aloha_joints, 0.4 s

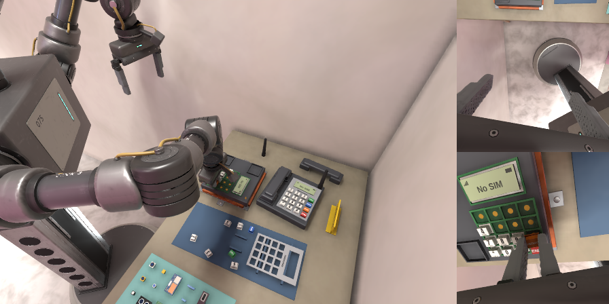R joints 100 16 -113 95 -56 7 28, 544 -74 65, 5 20 -98, -61 -77 -19, 16. L joints 148 12 -104 112 -65 52 145, 375 70 394, 0 0 -100, -76 -65 0, 110. Torso joints 745. Base. Camera 495 -614 754, 12 69 -71, 98 -19 -1
[2.586, 0.218, -1.810, 1.950, -1.141, 0.913, 2.527, 1.00, 1.749, 0.271, -1.980, 1.663, -0.985, 0.128, 0.497, 0.15, 0.745, 0.000, 0.000, 0.000]

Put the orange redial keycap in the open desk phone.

[2.586, 0.218, -1.809, 1.950, -1.141, 0.913, 2.527, 1.00, 1.736, 0.272, -1.984, 1.662, -0.979, 0.116, 0.492, 0.13, 0.745, 0.000, 0.000, 0.000]
